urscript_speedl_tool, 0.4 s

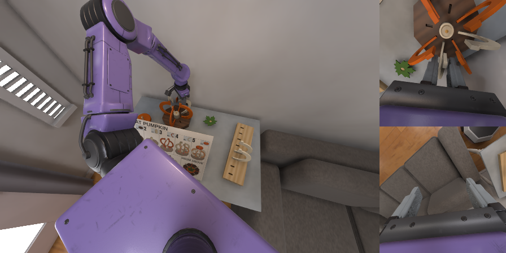R 564 240 -263, 0 100 0, -77 0 64, 94. L -45 603 522, 0 100 0, -50 0 86, 22. Base. Head 40 60. Camera 761, 0 87 50, 100 0 0

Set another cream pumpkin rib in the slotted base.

speedl(in_tool([0.000, 0.000, 0.000, 0.00, 0.00, 0.00]), a=5) # right
rq_move(0) # right
speedl(in_tool([0.000, -0.001, -0.036, 0.00, 0.00, 0.00]), a=5) # left
rq_move(195) # left
set_base([0.000, 0.000, 0.000])
set_head([0.00, 0.00])
